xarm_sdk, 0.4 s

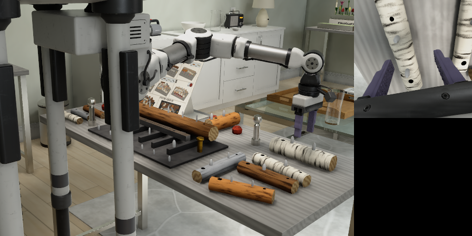R 780 -219 114, 0 1 -100, -100 -2 0, 67. Base. Camera -425 -903 565, 65 69 -30, 73 -68 2
arm.set_servo_cartesian([780.2, -218.6, 113.7, 179.9, 0.5, -88.9])
arm.set_gripper_position(516)
base.move(0.0, 0.0, 0.0)

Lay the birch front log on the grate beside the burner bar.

arm.set_servo_cartesian([784.5, -232.4, 108.3, 180.1, 0.3, -88.9])
base.move(-0.2, 0.3, 0.0)
